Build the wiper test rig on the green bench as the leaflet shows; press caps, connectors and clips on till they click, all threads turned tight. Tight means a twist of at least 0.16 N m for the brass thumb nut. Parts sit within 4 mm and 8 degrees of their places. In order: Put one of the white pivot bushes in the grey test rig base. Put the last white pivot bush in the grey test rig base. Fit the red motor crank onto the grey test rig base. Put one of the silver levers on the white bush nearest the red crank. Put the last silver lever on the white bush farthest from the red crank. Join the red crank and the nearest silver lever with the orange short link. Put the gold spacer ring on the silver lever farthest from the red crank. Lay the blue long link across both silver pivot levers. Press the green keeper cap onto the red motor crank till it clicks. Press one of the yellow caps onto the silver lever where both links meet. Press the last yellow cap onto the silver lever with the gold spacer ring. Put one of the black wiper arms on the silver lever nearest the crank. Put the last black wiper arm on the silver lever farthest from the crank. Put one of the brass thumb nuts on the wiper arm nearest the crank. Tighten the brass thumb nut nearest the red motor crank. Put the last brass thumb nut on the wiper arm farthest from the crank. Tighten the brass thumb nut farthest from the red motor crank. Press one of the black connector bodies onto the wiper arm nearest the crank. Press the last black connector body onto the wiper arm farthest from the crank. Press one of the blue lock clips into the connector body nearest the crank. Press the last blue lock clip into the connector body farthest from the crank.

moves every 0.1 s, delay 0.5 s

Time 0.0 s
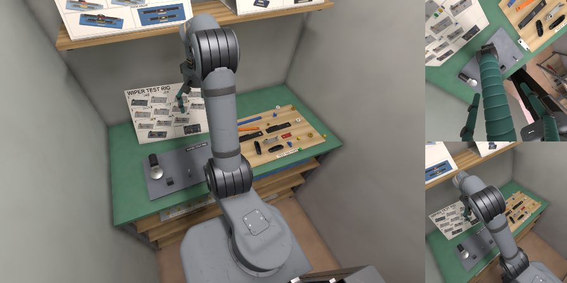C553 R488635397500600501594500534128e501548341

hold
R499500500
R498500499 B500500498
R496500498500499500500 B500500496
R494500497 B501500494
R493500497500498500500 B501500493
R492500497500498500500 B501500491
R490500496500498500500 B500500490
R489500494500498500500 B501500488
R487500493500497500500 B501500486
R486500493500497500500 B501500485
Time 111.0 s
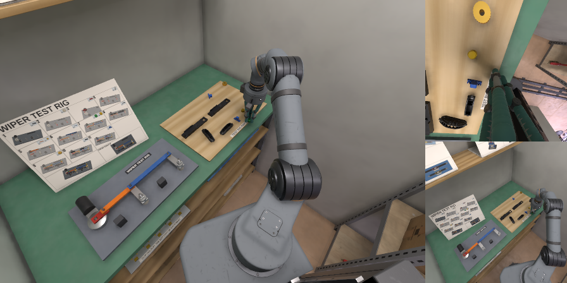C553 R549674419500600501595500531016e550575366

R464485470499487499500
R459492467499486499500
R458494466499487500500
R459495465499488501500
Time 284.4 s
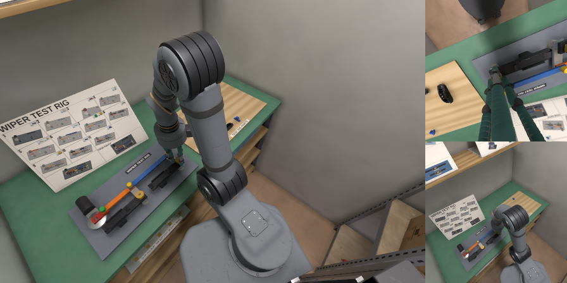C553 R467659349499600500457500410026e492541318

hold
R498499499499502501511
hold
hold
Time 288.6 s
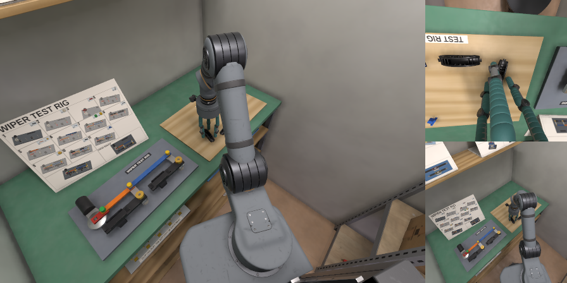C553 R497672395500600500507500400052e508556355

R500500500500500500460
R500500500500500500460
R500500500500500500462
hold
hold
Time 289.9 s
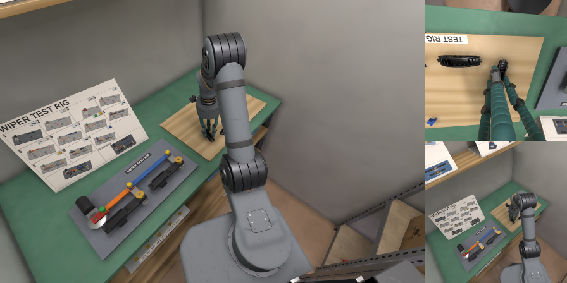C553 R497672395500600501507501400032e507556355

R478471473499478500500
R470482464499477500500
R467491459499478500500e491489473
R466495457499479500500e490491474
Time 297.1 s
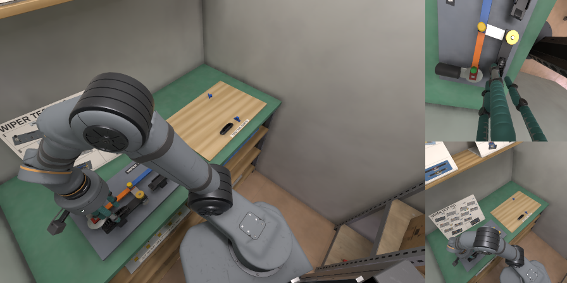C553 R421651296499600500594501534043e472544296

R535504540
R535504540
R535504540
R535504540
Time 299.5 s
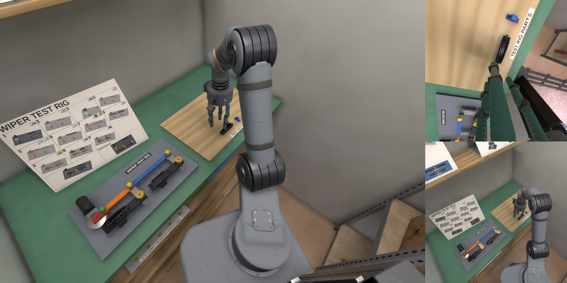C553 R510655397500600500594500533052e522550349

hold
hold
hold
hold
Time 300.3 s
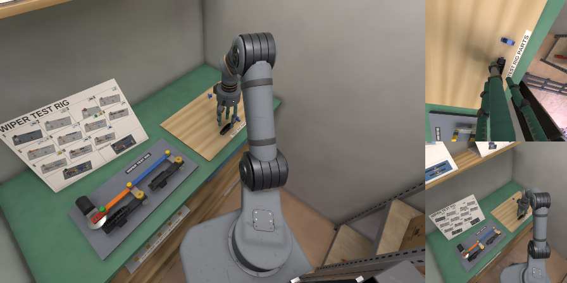C553 R518665406500600501594500533052e525557358

R499518499
R500515499
R500508500
R500503500
R500500500
hold
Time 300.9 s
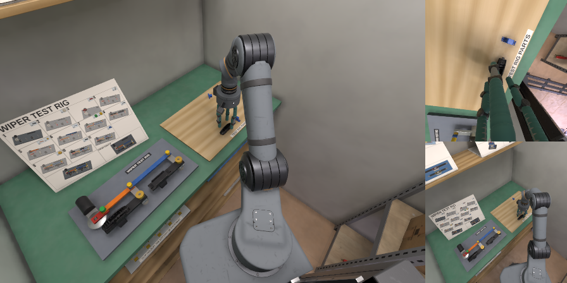C553 R518669405500600501594500533052e525559360

hold
R500500500500500500460
R500500500500500500460
R500500500500500500460
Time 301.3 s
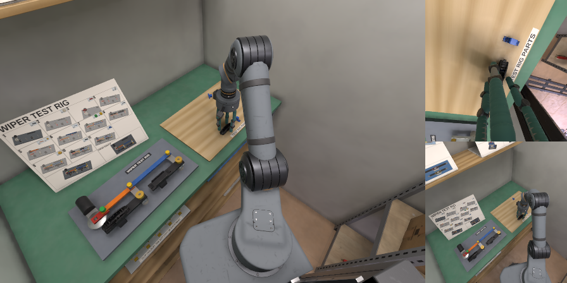C553 R518673405500600501594500533052e525560361

R500500500500500500460
R500500500500500500461
hold
hold
hold
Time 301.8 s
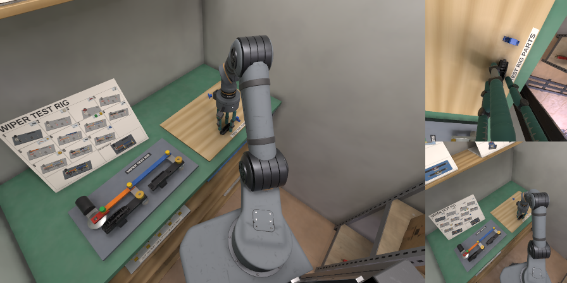C553 R518673405500600501594500533039e525560361

hold
hold
R500493500
R499484498
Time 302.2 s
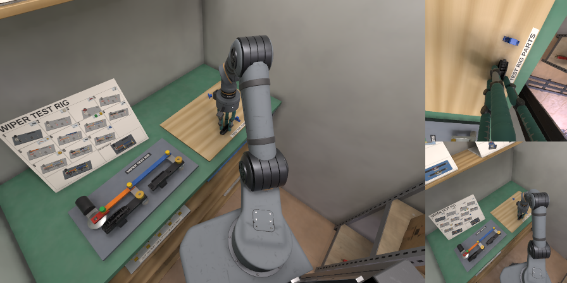C553 R518673405500600501594500533032e525560361

R493474492
R486469484
R476474474
R468484466
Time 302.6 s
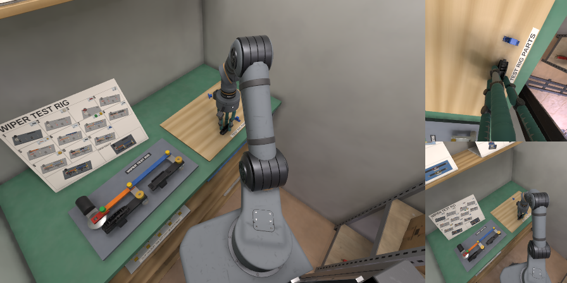C553 R518672405500600501594500533032e525560361

R464489462
R464490461
R464491460e487489474
R464491461
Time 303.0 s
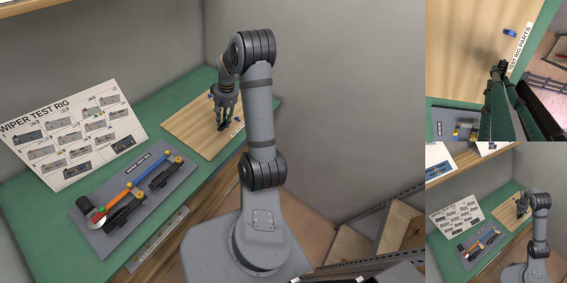C553 R512660399500600502594500533032e522552351

R464491461
R463491460
R464491460
R465491461
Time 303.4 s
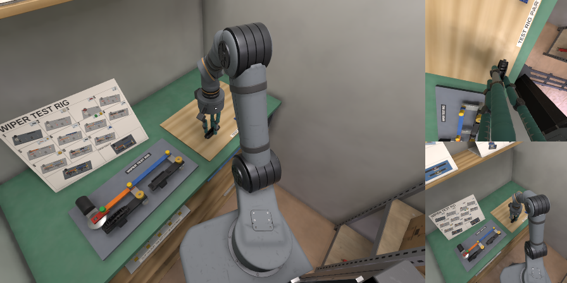C553 R498656384500600502594499533032e517547341

R464491461499500501500
R464491461
R464490461
R465491461
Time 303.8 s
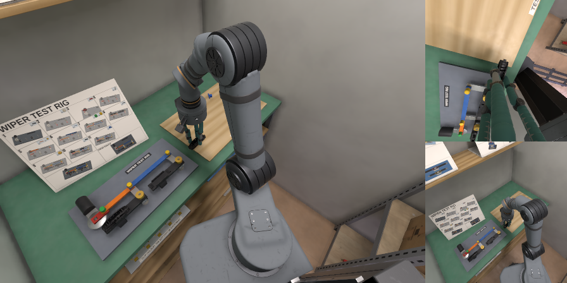C553 R482652367500600502594500533032e511542330

R466494463
R469499466
R477511475
R486521485
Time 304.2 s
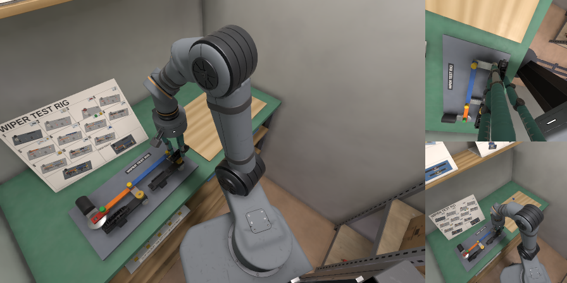C553 R464647347499600501594500533032e503540317

R494521494
R498514498
R501507500
hold
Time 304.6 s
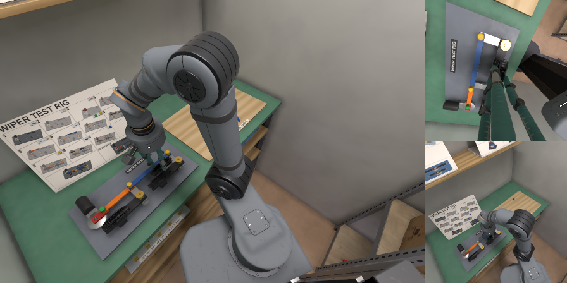C553 R451647333500600501594500533032e495540312

hold
hold
hold
hold
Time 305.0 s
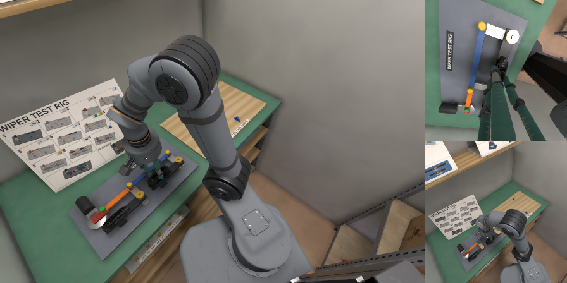C553 R449654331499600500594501533032e490541313

hold
R499504499
R499509499
R500510499
R500508500
R500504500
hold
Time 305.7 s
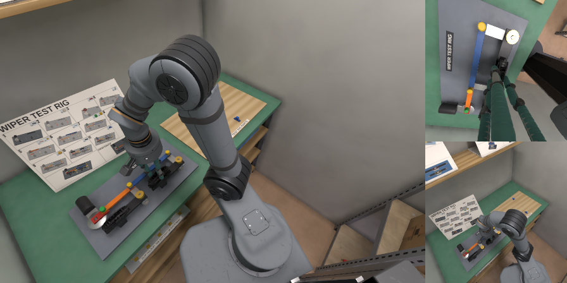C553 R449654331499600500594501533032e490542313

hold
R500504500
R500508500
R500509500
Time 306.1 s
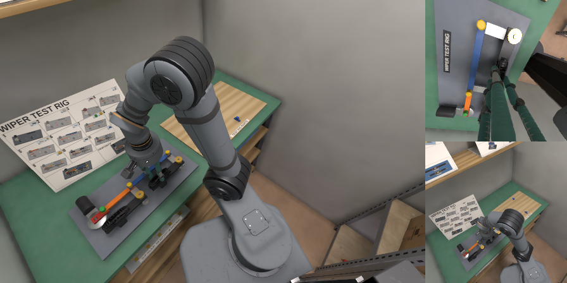C553 R449658331499600500594501533032e487542314

R500511500
R500512500
R500511500
R500506500
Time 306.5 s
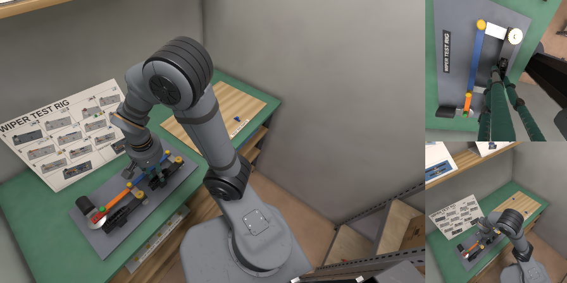C553 R449659331499600500594501533032e487543314

R500501500
R500496500
R500492500
R500492500
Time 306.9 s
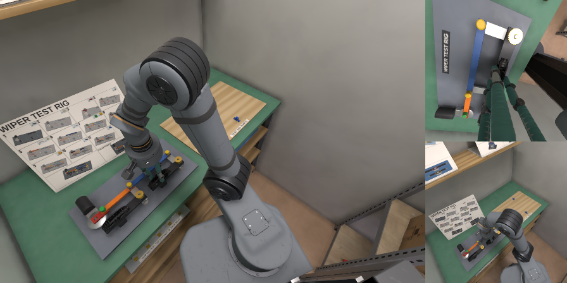C553 R448659331499600501594500533032e485543315

R500496500501500500500
hold
R500498500
hold
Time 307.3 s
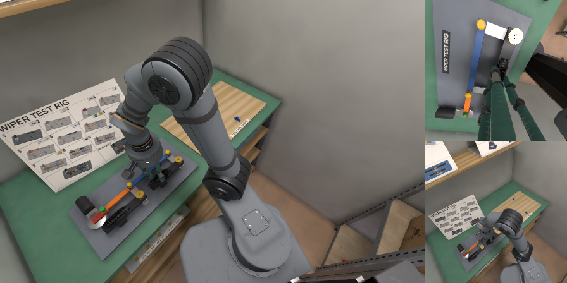C553 R449658331499600500594501533032e488542314

hold
R501502500
R501506500501499499500
R501506499
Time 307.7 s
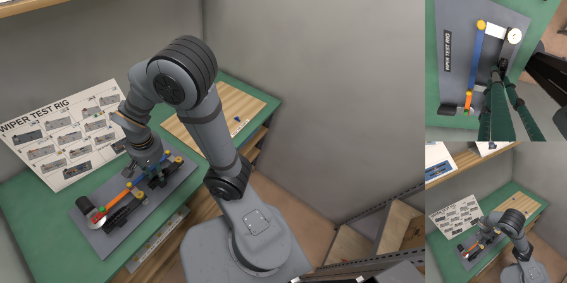C553 R449657331498600500594502533032e489542314

R500503499500500500511
R500501500500500500500
hold
hold
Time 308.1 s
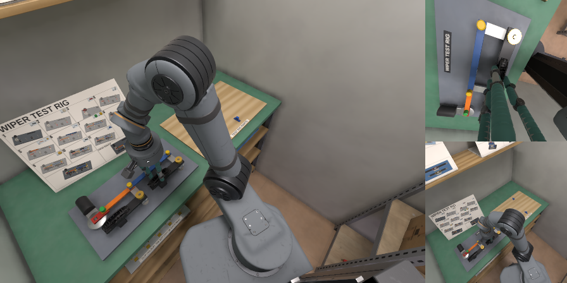C553 R449658331499600501594501534032e488542314

hold
hold
R501492500
R503485502500501500500
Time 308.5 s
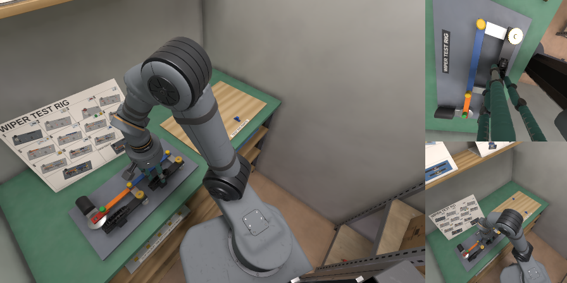C553 R449659331499600501594500534043e487543314

R509481510500508500500
R517483519500516500485
R527492529499522500500
R535500536499525500500
R538505540500526500500
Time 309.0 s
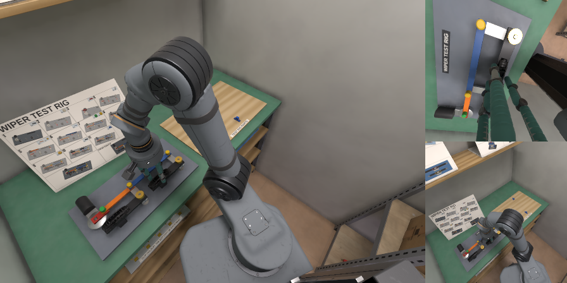C553 R449658331499600501594501534043e488542313

R538505540500527499500
R537505540500527499500
R537504541501526500500
R538504541501526500500
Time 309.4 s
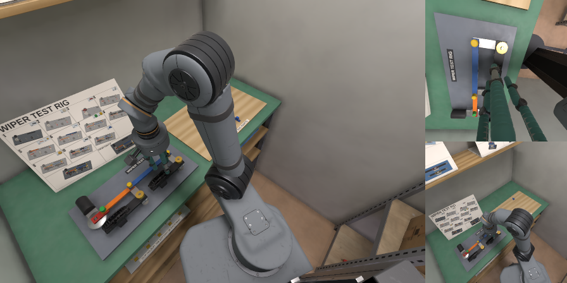C553 R457651339499600501599501513039e497540315

R538504540501526500500
R538505540501527499500
R538505541501527499500
R538504541501526499500
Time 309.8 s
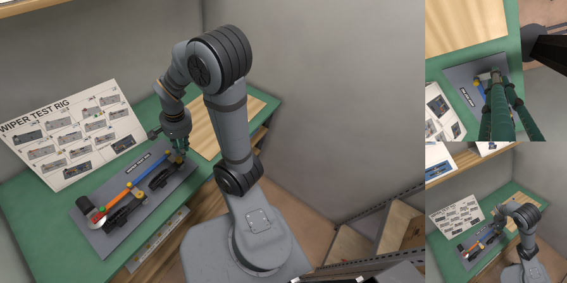C553 R473653356499600500596501473028e504541323

R538504541500526500500
R539504541501526500500
R539505541501526500500
R538505541501526499500
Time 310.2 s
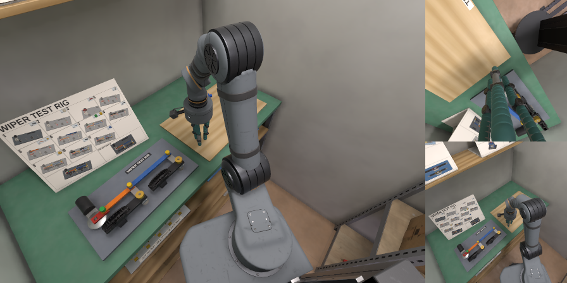C553 R492655376499600500574501433028e512544336

R538505541501526499500
R538504540501526499500
R537505539501525500500
R531507533501522500500
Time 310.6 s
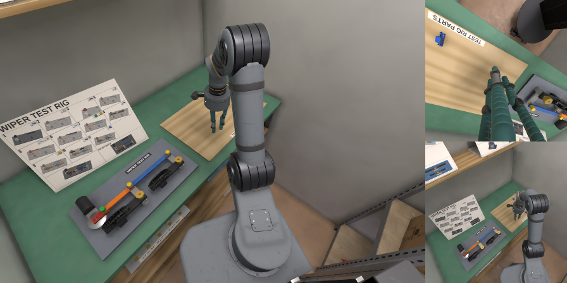C553 R510657394499600500542500409028e520550349

R524510526501518499500
R513511516501510499500
R504511506
R500507502
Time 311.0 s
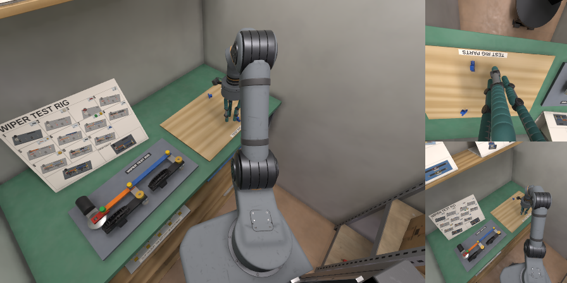C553 R527659411499600500503500400028e529559361

R499502500
hold
hold
hold
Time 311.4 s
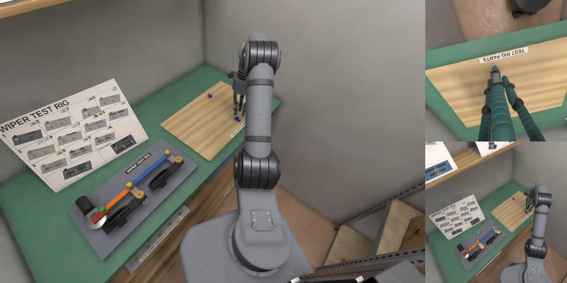C553 R536664421499600499481499402028e532567367

hold
hold
R499508499
R498515497
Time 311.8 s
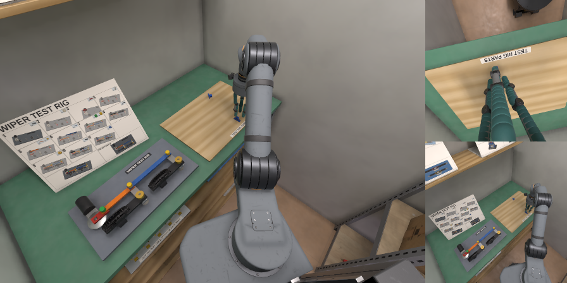C553 R536665421500600500482500402028e532566367

R498517498
R499514500
R500508500
hold
hold
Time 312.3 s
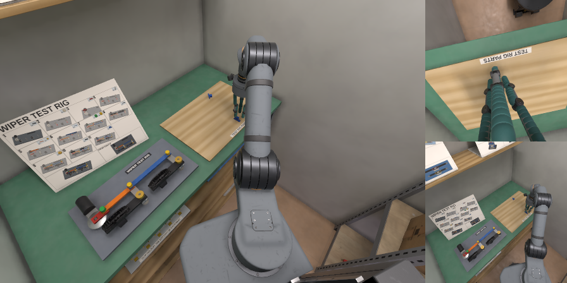C553 R535668420500600500482500402028e532567368

R500500500500500500472
R500500500
hold
hold
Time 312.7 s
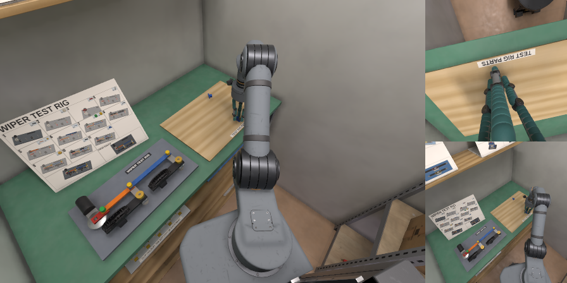C553 R535672420500600500482500402028e532569369

hold
hold
hold
hold
hold
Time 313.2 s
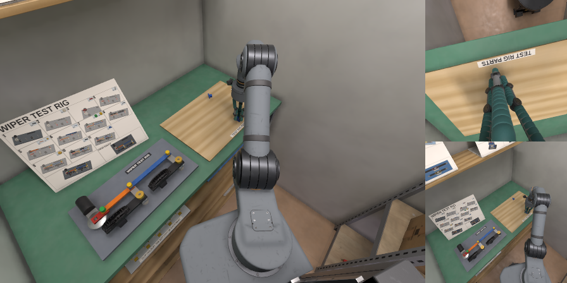C553 R535672420500600500482500402015e532569369

hold
R500492500
R499483498500499500500
R493472491500495500500
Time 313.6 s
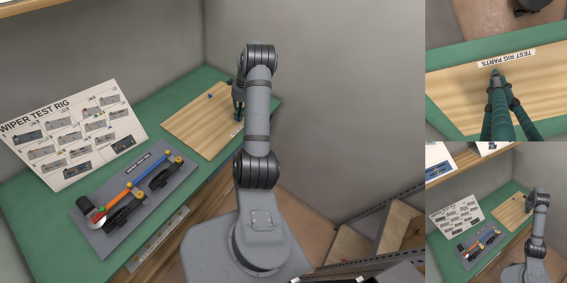C553 R535672420500600500482500402013e532569369

R485467482500490500500
R474473471500487500500
R466483463499485500500e484474472
R463490459499485500500e483477471
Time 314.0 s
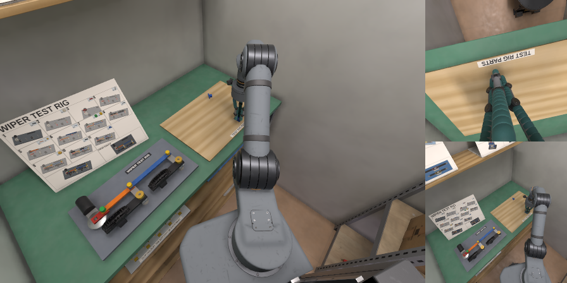C553 R535669420500600501482500402013e532567367

R463493459498486500500e482480472
R461493458498485500500
R462493459499485500500
R462494458499485500500
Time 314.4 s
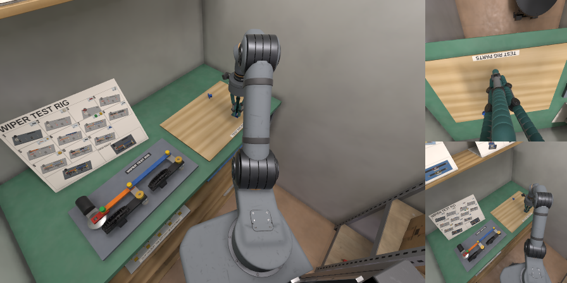C553 R527657411499600502498502400013e526555356

R462494458499486500500
R461493458499486500500
R462493458498485500500
R462493458498485500500
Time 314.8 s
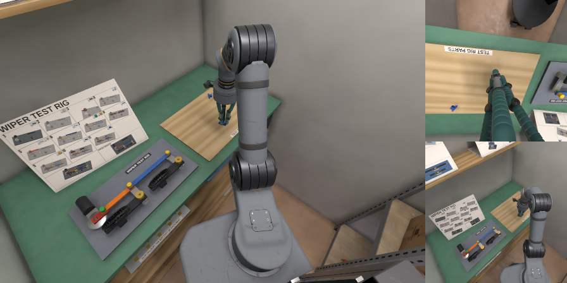C553 R510654393500600501520502402013e518546342

R462494458499485500500
R462494458499485500500
R462493457499486500500
R462493458499486500500
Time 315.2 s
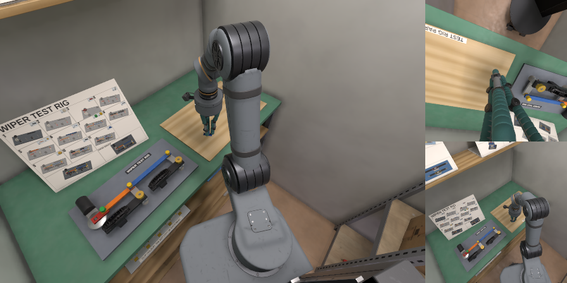C553 R493651375500600502541502409013e511542329

R462493458499485500500
R462493458499485500500
R463494458499486501500
R463494459499486501500
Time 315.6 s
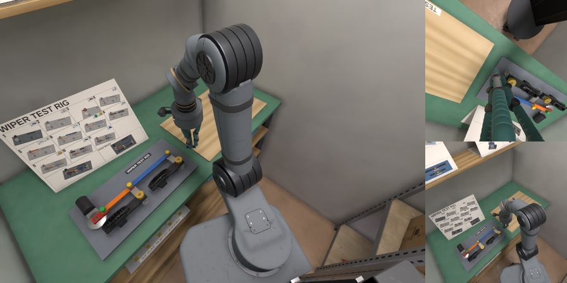C553 R478649359500600501559501419013e506540320

R463493459499485500500
R462493458499485500500
R462493459500486501500
R463493459500486501500
